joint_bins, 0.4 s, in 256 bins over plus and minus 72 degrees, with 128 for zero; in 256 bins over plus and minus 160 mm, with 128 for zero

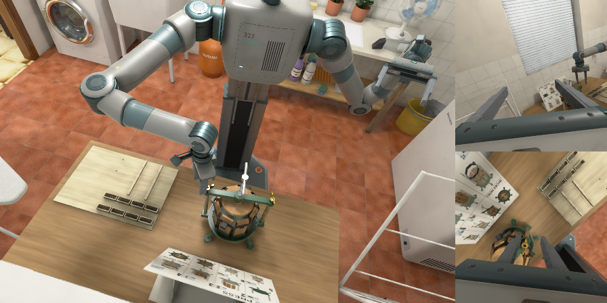R joints 78 39 -86 114 -101 91 140, 543 -164 282, 1 -1 -100, -91 -42 0, 52. L joints -11 37 85 143 -64 82 -16, 322 434 605, 87 -49 -7, -49 -86 -16, 128. Torso joints 881. Base. Camera 1039 -125 1148, -60 4 -80, -7 99 11

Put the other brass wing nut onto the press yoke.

127 128 126 140 127 129 113 103 128 128 128 128 128 128 128 255 128 128 128 128
